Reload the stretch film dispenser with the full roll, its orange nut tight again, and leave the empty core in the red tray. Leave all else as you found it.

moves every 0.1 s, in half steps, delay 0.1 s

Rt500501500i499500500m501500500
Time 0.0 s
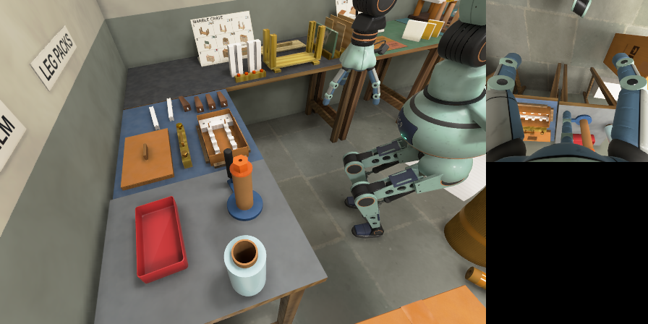C545 R574592416501600500490500401142t500418647i571541647m429541647e640477437

R499500502500508500500t500512500i490494500m510494500
R498498506500520500500
R496494511500542500500t500511499i491495499m509495499
R491492518500566500500t500507499i491495499m509495499
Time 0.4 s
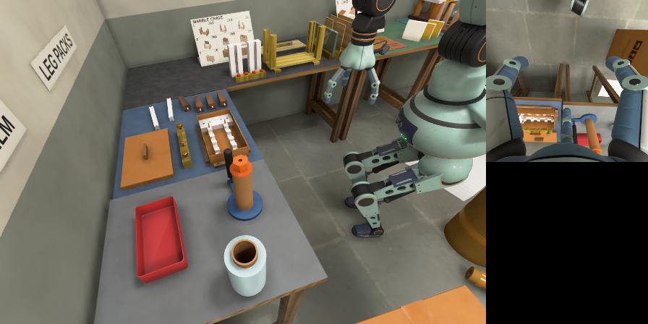C545 R574592416501600500483500401128t500428647i563536647m437536647e640477437

R489490524500586500500t500506500i490495500m510495500
R491488526500596500500t500505500i490494500m510494500
R490488528500602500500t500506500i489494500m511494500
R488488528500604500500t500507500i490494500m510494500
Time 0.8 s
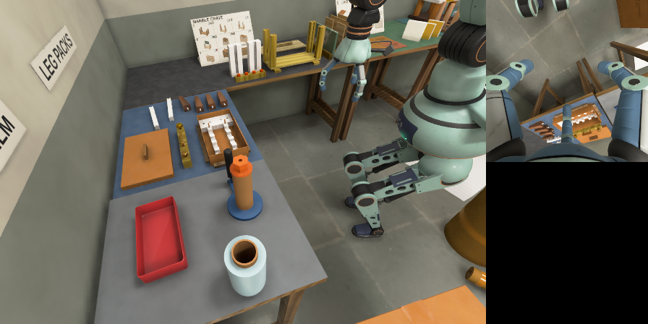C545 R572590422501600500423500436104t500437647i551529647m449529647e641477438

R488488528500604500500t500508500i490494500m510494500
R488488528502604501500t500508500i496497500m504497500
R488488528502604501500t500509500i496497500m504497500
R488488528500602500500t500509500i496498500m504498500
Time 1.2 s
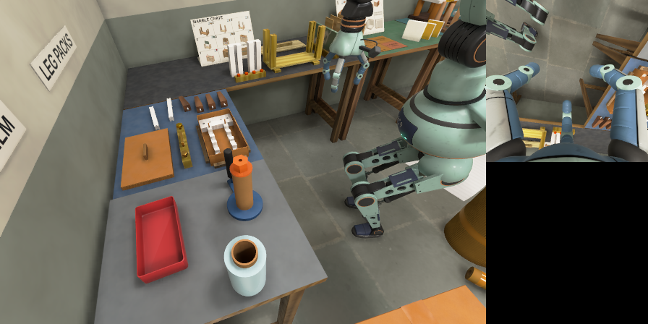C545 R569587428500600500401500510083t500446646i541524647m459524647e641477439

R490488528500604500500t500509500
R490488528500604500500t500504500i492496499m508496499
R488488528500604500500t500514498i479488495m521488495
R488488528502602501500t500506499i493496499m507496499
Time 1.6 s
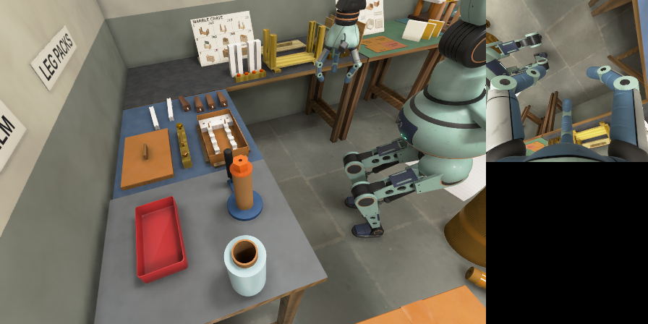C545 R566584434501600499437501578068t500455646i535520646m465520646e641477439

R488488528502604501500t500500501i506503501m494503501
R490488528499606502500t500494501
R489488526499604502500t500496501
R488486528500604500500
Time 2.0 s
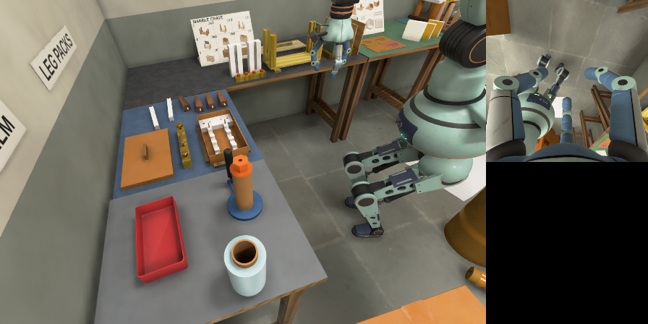C545 R564582440500600499511501599066t500458647i535520646m465520646e640477440

R491488526500598500500
R491490524502590501500
R491492518502572501500
R493496512500548500500
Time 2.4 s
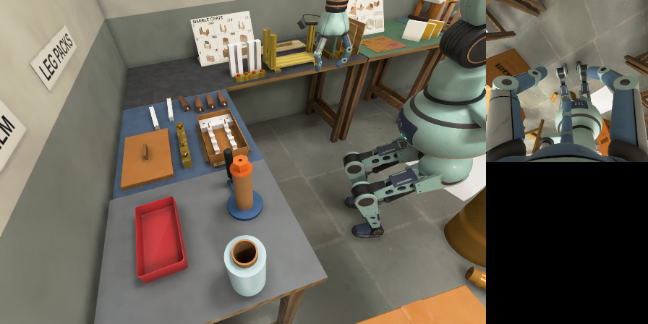C545 R561579446500600500574500567070t500457647i537521646m463521647e640477440

R498498506500524500500
R499498502500508500500
hold
hold
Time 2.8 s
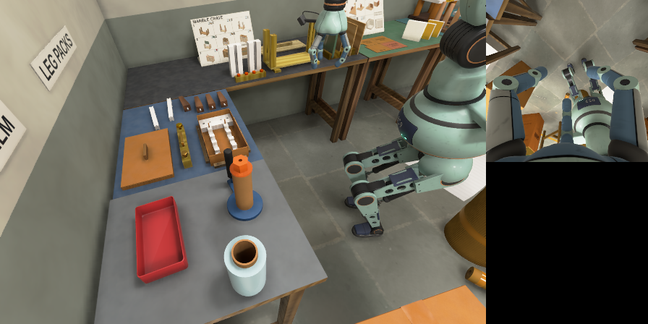C545 R561578447500600500584500555070t500457647i537521646m463521647e639477440

hold
B502501502
B508505506
B516511511
B525517516
B532521522
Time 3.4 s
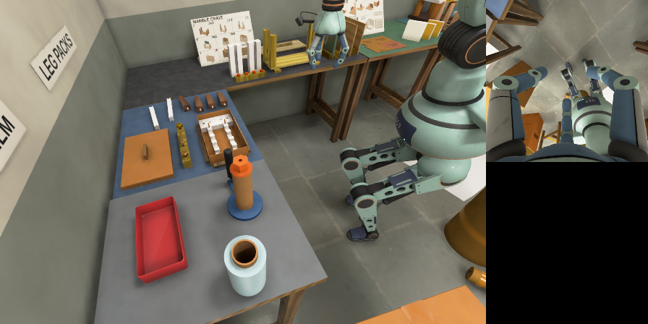C545 R558578443500600500583500556070t500457647i537521646m463521647e635477438

B538526527
B543530531
B547533534
B550535536
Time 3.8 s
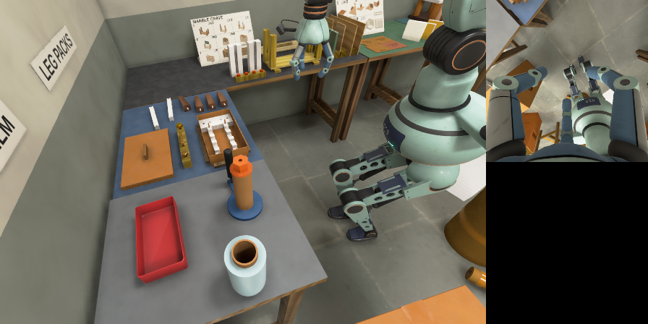C545 R540578426500600500578500563070t500457647i537521646m463521647e619477427

B553537538
B554538538
B555538539
B553537537
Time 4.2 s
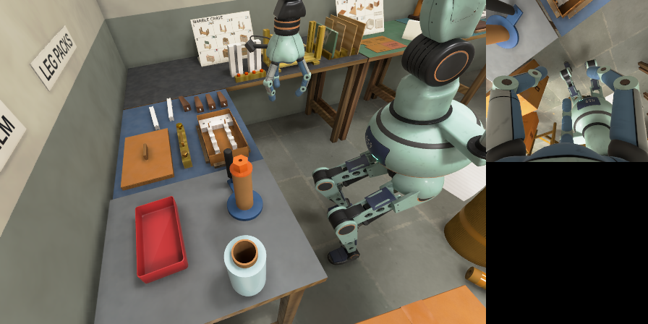C545 R521578402500600500571500570070t500457647i537521646m463521647e596477408

B550535536
B547533534
B542529530
B537525526
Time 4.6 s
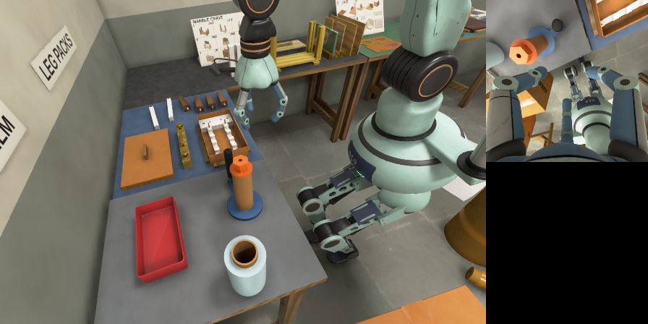C545 R500578369500600500562500578070t500457647i537521646m463521647e576477388

B530521521
B524516517
B516511512
B508505506
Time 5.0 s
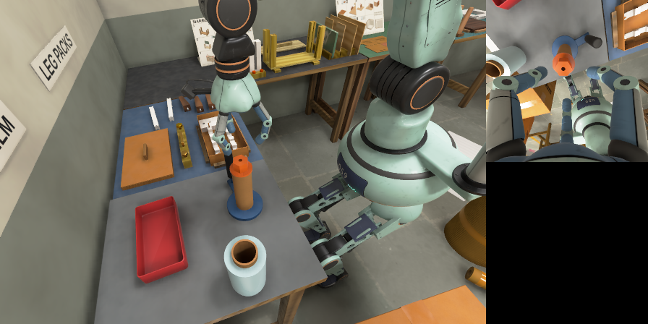C545 R490578350500600500556500583070t500457647i537521646m463521647e565477374

hold
hold
hold
hold
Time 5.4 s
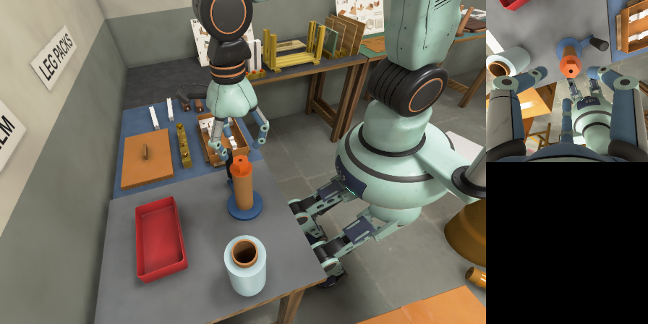C545 R489578347500600500556500583070t500457647i537521646m463521647e564477372

R500502500t500501500i499500500m501500500
R502506505t500505500i496498500m504498500
R507516511
R508532513500502500500t500505500i496497500m504497500
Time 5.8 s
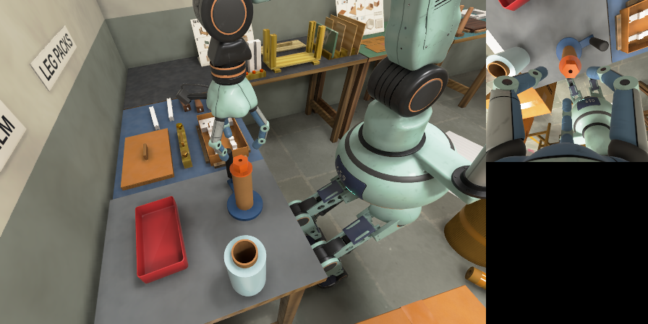C545 R490579348500600500556500583068t500459647i536521647m464521647e564477372

R506546513t500505500i496497500m504497500
R504554508i496497500m504498500
R501554503t500504499i495498499m505498499
R500542500t500511497i487493496m513493496
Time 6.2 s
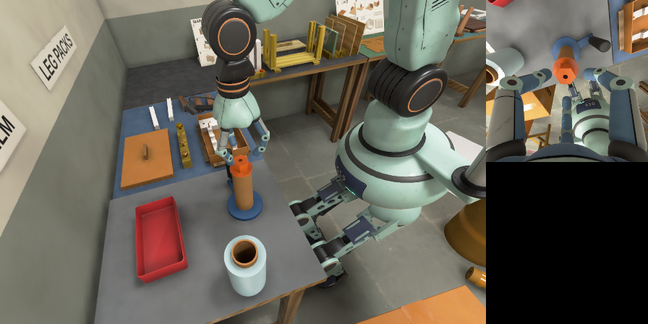C545 R491588350500600500556500583056t500465647i532518647m468518647e561478371

R498526499t500504499i496498499m504498499
Rt500498501i502501501m498501501
R501504498
hold
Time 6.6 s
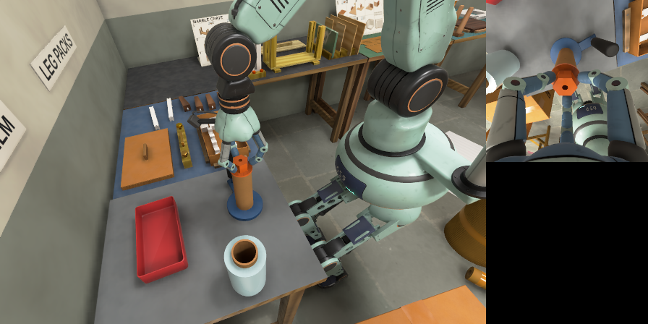C545 R491595350500600500556500583043t500470646i525515645m475515645e558480370

hold
hold
Rt500512500i490494500m510494500
hold
Rt500511500i490494500m510494500
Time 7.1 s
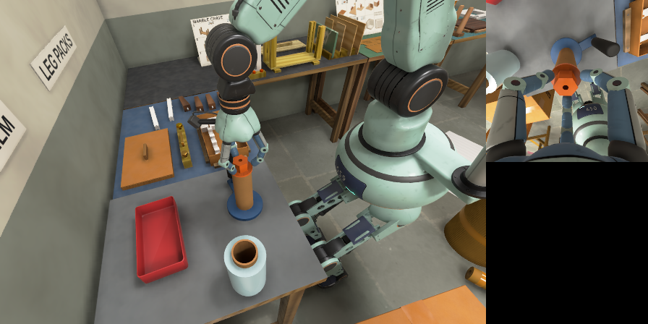C545 R491595350500600500556500583041t500472647i525515647m475515647e558480370

Rt500507497i492495496m508495496
R501500503t500516491i483490489m518489489
Rt500520489i478488486m523487485
R501502503500498500500t500522488i477487485m524486484
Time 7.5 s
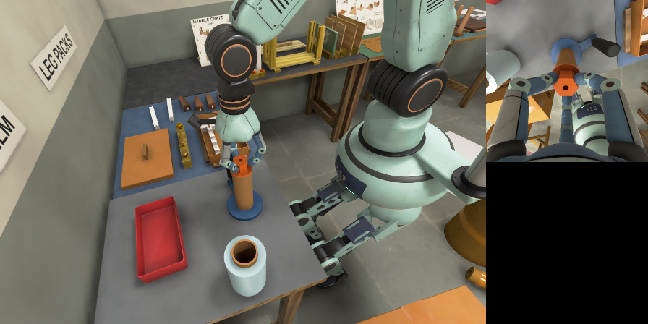C545 R491595350500600500556500583029t500476647i519510645m480511646e558480370

R500506500500494500500t500528484i471484479m530482478
R499510502500486500500t500529483i469482477m532481476
R501508503500474500500t500529483m533481475
R502508501501458498500
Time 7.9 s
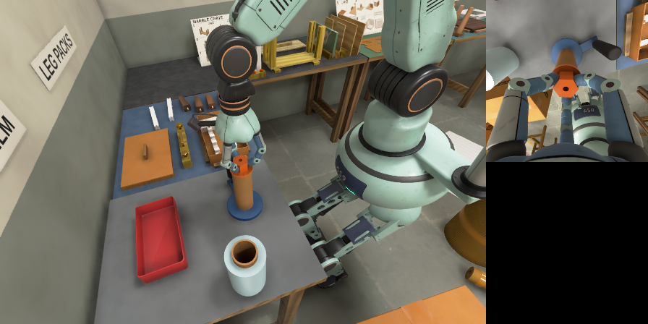C545 R491595350500600499550501587027t500477645i517511644m481510645e557480370

R501508503503446499500
R501508503502442501500
R501508503500446500500
R501508503501456498500
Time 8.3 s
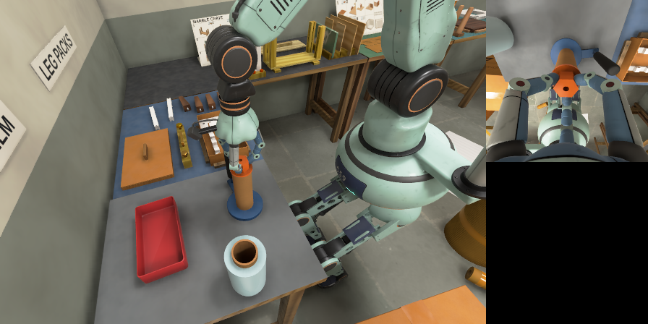C545 R491595350499600500514500599027t500477645i517511644m481511644e557480370

R501508503501470498500
R501508503500482500500
hold
hold
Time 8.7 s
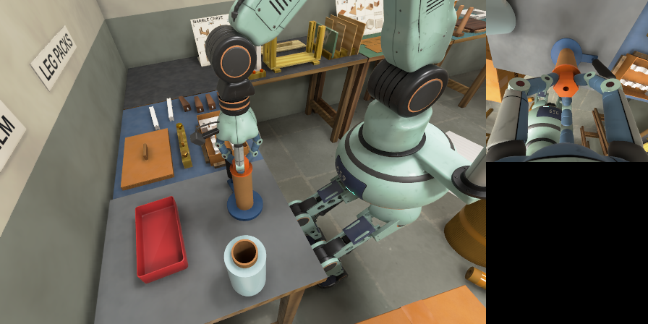C545 R490595350500600499495501600027t500477645i517511644m481511644e557480370

R501506503503474499500t500527485i472482480m531482478
R501504503503444499500t500524487i475483483m528484481
R503500503500416500500t500522489i478485486m525486484
R503498503500398500500t500521490i479486487m524486486
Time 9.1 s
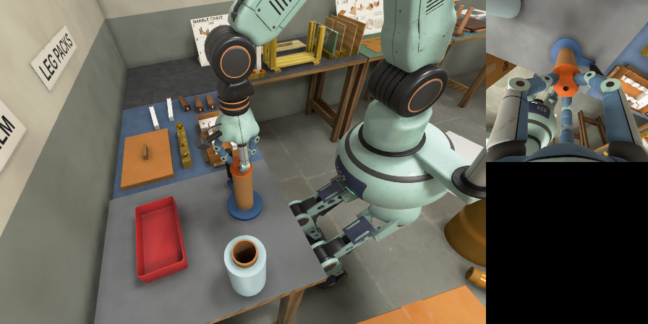C545 R490595350500600500474500597027t500477645i518510644m481511645e557480370

R501498503502388501500t500520491i480487488m522487487
R500498500502384501500t500519491i481487488m521487487
R500498500500386500500i482488489m520488488
R499498502500384500500t500518491
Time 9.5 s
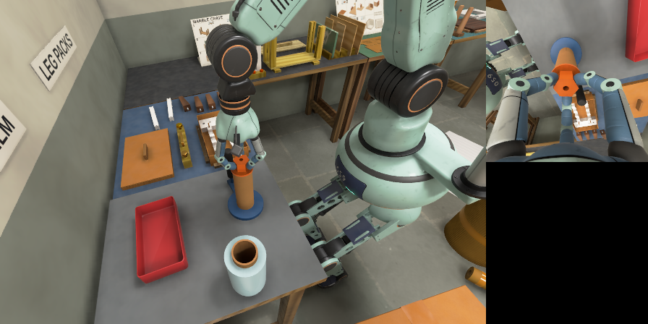C545 R491595350500600500408500538028t500477646i518510645m481511645e557480370

R499498502502388501500t500518492i483488490
R499498502502386501500m519488489
R499498502502386501500
R499498502500386500500
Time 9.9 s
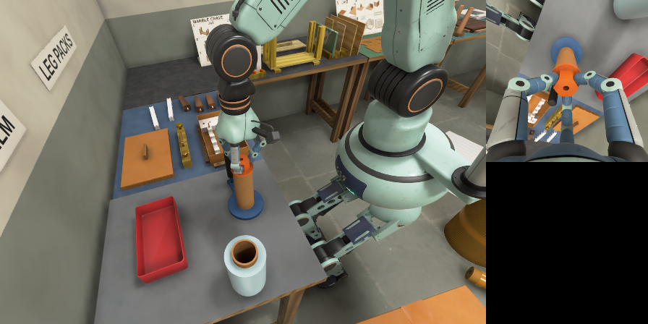C545 R491595350500600500411500455028t500476646i519510645m481511645e557480370

R499498502500386500500
R497498501502388501500
R497498501502386501500
R497498501500386500500
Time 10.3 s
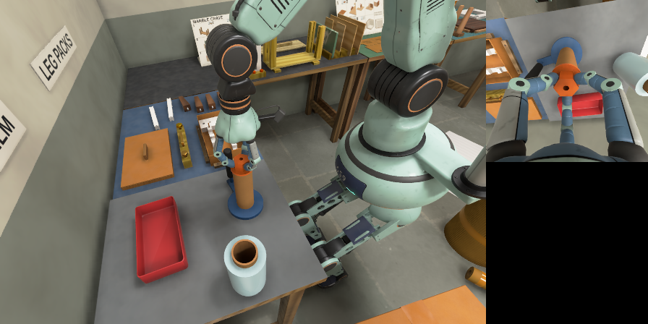C545 R491595350500600500465500406028t500477646i519510645m481511645e557480370

R497498501500386500500
R497498501501388503500
R497498501501386503500
R498498499500386500500
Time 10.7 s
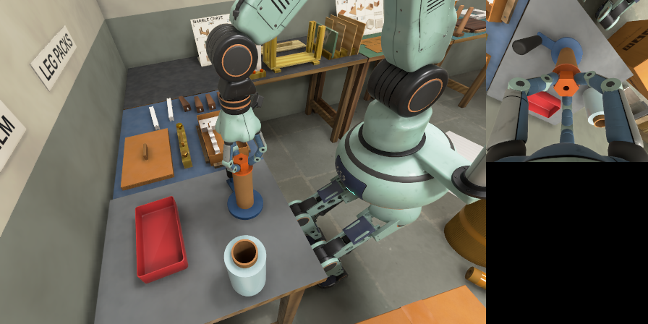C545 R491595350500600500557500418028t500477646i519510645m481511645e558480370

R496496499500384500500
R496494499500390500500
R496496499500408500500
R498496499499434502500
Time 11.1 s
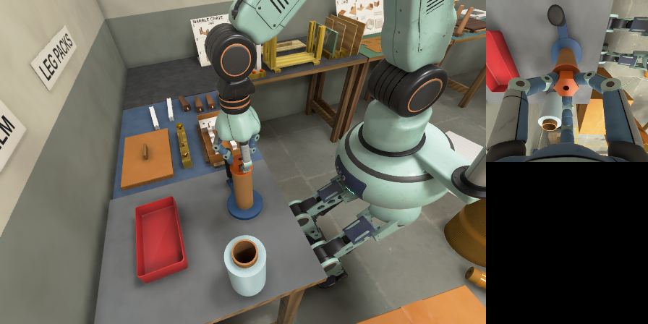C545 R491595350501600500599499487028t500477646i519510645m481511645e557480370

R500496500499464502500
hold
R498496499500498500500
Ri483488490m518487489
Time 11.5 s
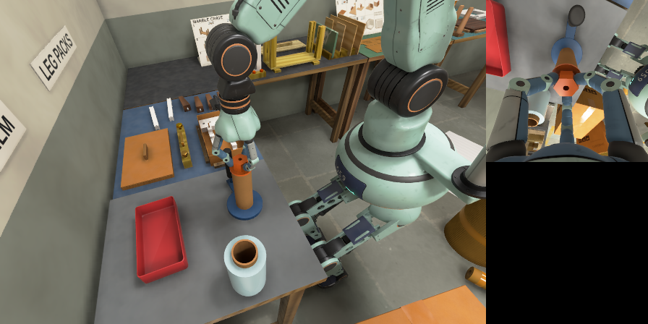C545 R491595350500600500600500510028t500477646i518510645m481511645e558480370

hold
R500496500t500513494i487491493m514490492
R500496500500504500500t500505498i496497498m505497498
R500498500500508500500t500499500i501501500m499501500
R500500500500518500500t500497500i503502500m498501500
R500500500500534500500t500495500i504502500m496502500
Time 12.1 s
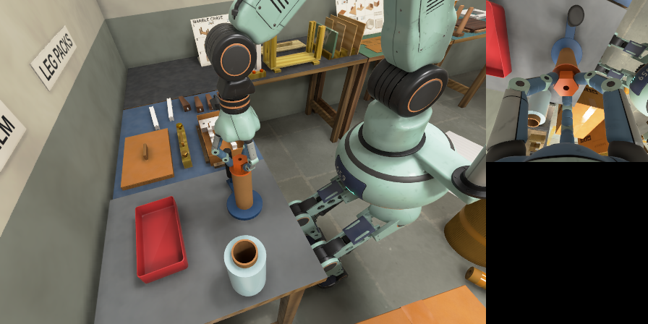C545 R491595350500600500600500507031t500476646i520511645m480512645e558480370

R500500500500562500500t500493500i507504500m493503500
R500500500500586500500i506504502m493503501
R502502501500600500500i504503501m496502501
R502502501500608500500m498501501
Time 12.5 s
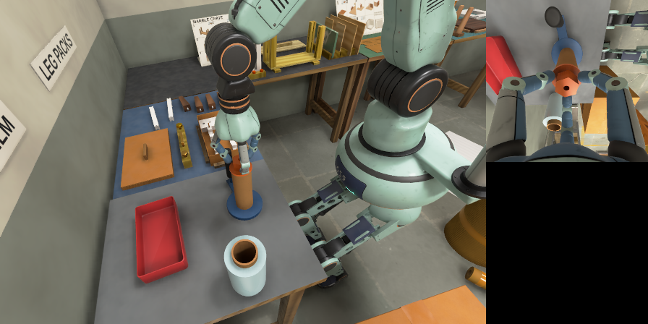C545 R491595350500600500593500464044t500469646i526514645m474515646e558480370

R500500500500610500500i501501500
R500500500500612500500
R500500500498612499500
R500500500498610499500t500500501
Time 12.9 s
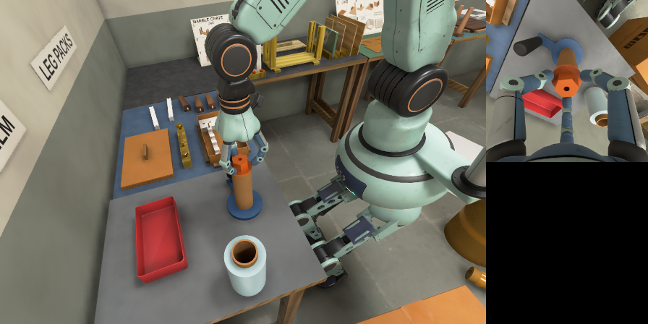C545 R491595350500600500546500411048t500468646i527516646m472516647e558480370

R500500500500610500500
R500500500500610500500
R500500500500610500500
R500500500500612500500
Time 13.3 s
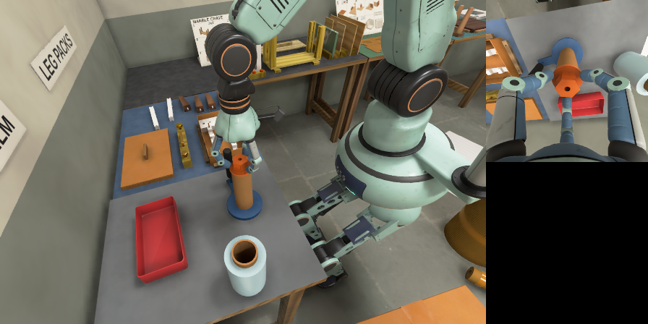C545 R491595350500600500455500411048t500468647i528516646m472516647e558480370

R500500500500610500500
R500500500499610502500
R500500500499610502500
R500500500498610499500
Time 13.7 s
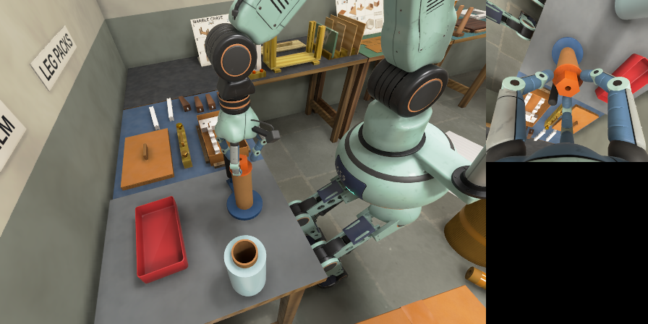C545 R491595350500600500407500464048t500468647i528516646m472516647e558480370

R500500500498610499500
R500500500500612500500
R500500500500610500500
R500500500500610500500
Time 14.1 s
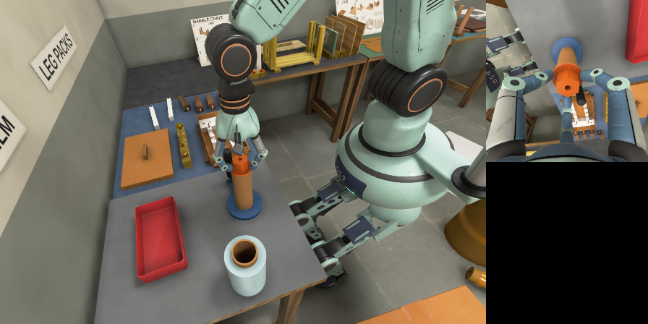C545 R491595350500600500417500555048t500468647i528516646m472516647e558480370

R500500500499610502500
R500500500499612502500
R500500500498610499500
R500500500498606499500
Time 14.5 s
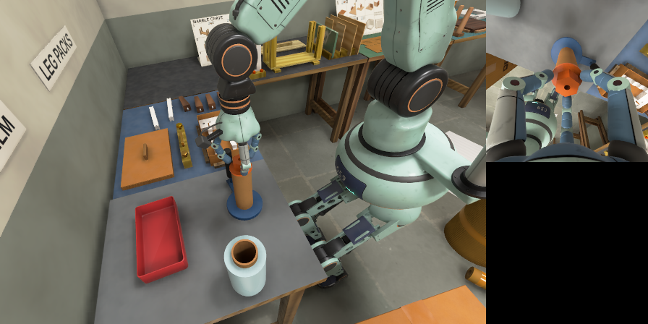C545 R491595350500600500486500599048t500468647i528516646m472516647e558480370

R500500500500590500500
R500500500500566500500
R501500498500536500500
hold
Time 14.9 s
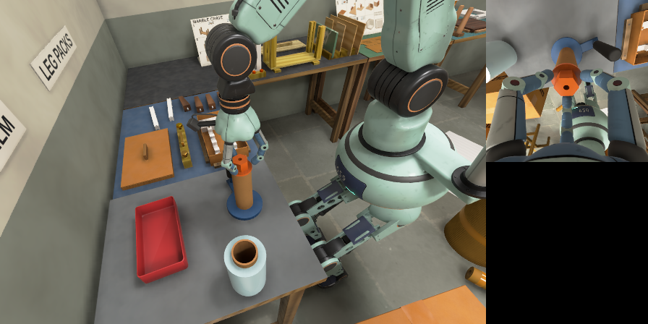C545 R491595350500600500545500589048t500468647i528516646m472516647e557480370

R500500500
hold
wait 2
R500500500500498500500t500512500i491494501m510494500
R500500500500496500500
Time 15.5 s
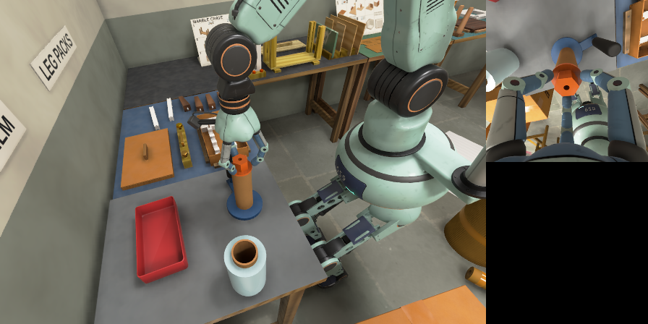C545 R491595350500600500554500584048t500468647i528516646m472516647e558480370

R500500500500494500500t500503500i496497500m504498500
R500502500500490500500t500505497i494497497m506497497
R500502500500472500500t500512494i486492492m513492493
R500500500500448500500t500517493i482490490m518489490
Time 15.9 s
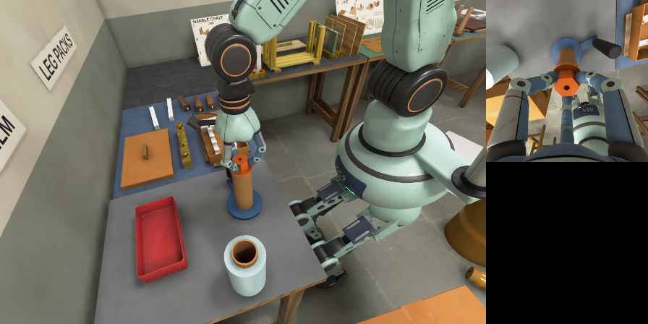C545 R491595350500600500551500586033t500475647i522512647m479512647e557480370

R502500501500418500500t500513495i487491493m514492493
R502500501500394500500i487490493m515493493
R502498501502386501500t500513494i486489492m516492492
R502498501502382501500t500515493i483488490m518490490
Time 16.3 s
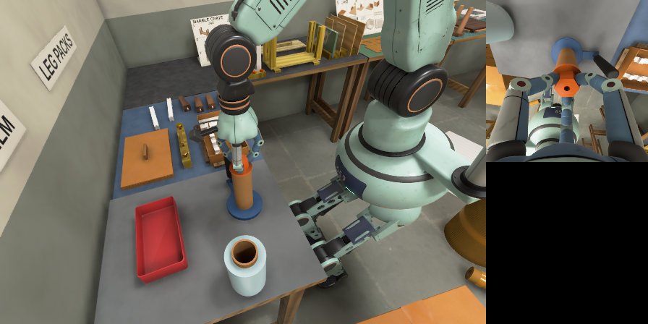C545 R491595350500600499495501600029t500477646i519512645m481511645e557480370

R502500501500382500500t500517492i481487489m520489488
R500498500500380500500i481486488m521488488
R500498500502382501500
R500498500502382501500
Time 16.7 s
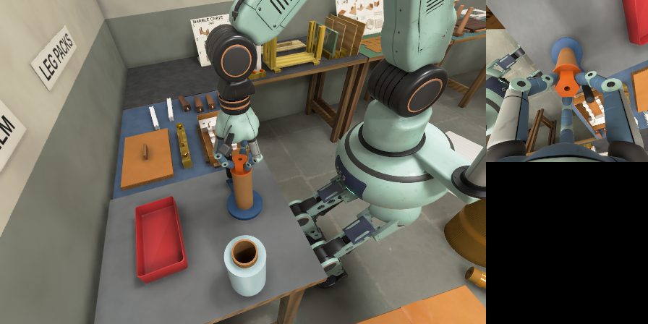C545 R491595350500600500419500559028t500478646i519512645m481511645e557480370

R502498501501384498500
R502498501501382498500
R502498501500382500500
R500498500500382500500
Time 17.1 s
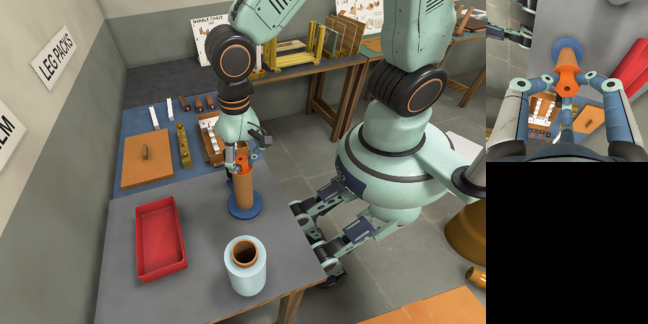C545 R491595350500600500401500485028t500478646i519512645m481511645e557480370

R500498500502384501500
R500498500502384501500
R502498501500382500500
R502498501500382500500
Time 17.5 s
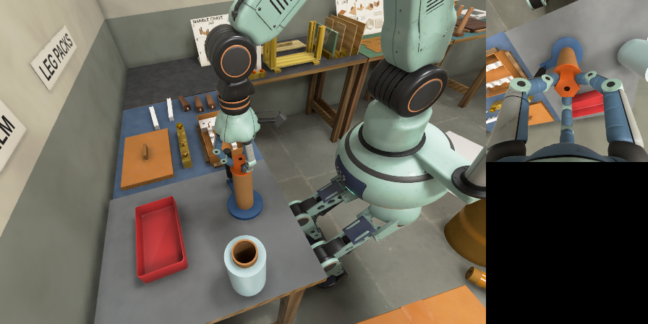C545 R491595350500600500459500409028t500478646i519512645m481511645e557480370

R500498500500382500500
R500498500500382500500
R500498500500384500500i482485489m521489488
R500498500502382501500
